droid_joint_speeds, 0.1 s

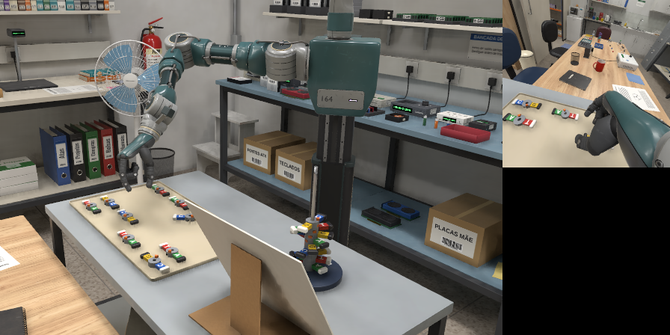R joints 68 100 -92 112 44 -33 95, 457 -467 972, 31 29 -91, 70 -72 1, 24, tips 15 20 124, 15 74 125, 6 43 74, -10 40 66, -22 39 60. Torso joints 759. Base. Camera 1581 106 1457, -92 -22 -33, -24 97 2

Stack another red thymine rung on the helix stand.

[-0.06, 0.12, -0.08, -0.34, -0.07, -0.14, 0.61, 0.75, 0.000, 0.000, 0.000, 0.000, 0.000, 0.000, 0.000, 0.000, 0.000, 0.000, 0.000, 0.000, 0.000, 0.000, 0.000, 0.000, 0.000, 0.000, 0.00]
